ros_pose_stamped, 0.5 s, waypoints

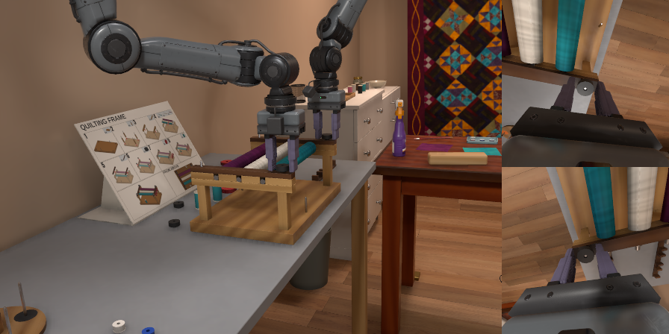R 137 -433 978, 0 0 -100, 89 46 0, 39. L -37 -143 978, 1 1 -100, -84 -54 -1, 39. Base. Camera -883 490 1262, 81 -53 -26, -56 -83 -6
right_pose: {position: {x: 0.1374, y: -0.4333, z: 0.9775}, orientation: {x: 0.521, y: 0.854, z: 0.000, w: 0.003}}
right_gripper: {position: 0.0394}
left_pose: {position: {x: -0.0372, y: -0.1425, z: 0.9779}, orientation: {x: -0.878, y: 0.478, z: -0.002, w: 0.004}}
left_gripper: {position: 0.0387}
base: {forward: 0.0000, left: 0.0000, turn_left: 0.000}

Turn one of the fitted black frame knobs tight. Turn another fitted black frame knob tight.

right_pose: {position: {x: 0.1377, y: -0.4333, z: 0.9775}, orientation: {x: 0.259, y: 0.966, z: 0.001, w: 0.002}}
left_pose: {position: {x: -0.0378, y: -0.1429, z: 0.9771}, orientation: {x: -0.978, y: 0.209, z: 0.000, w: 0.004}}
